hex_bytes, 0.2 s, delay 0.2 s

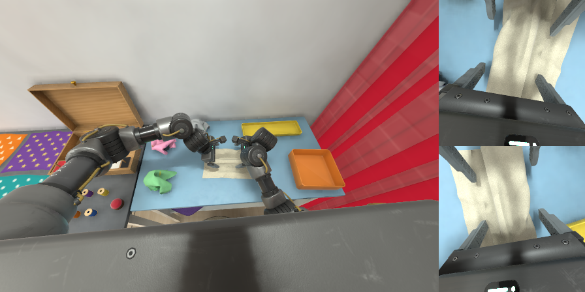R 92 642 361, -37 91 19, 0 -20 98, 108. L -13 643 362, 37 91 20, 1 21 -98, 108. Base. Head -5 57. Camera 688, 0 84 54, 100 0 0

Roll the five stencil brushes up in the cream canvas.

7E77C08458008008000457F0845843800800800056800800800800800
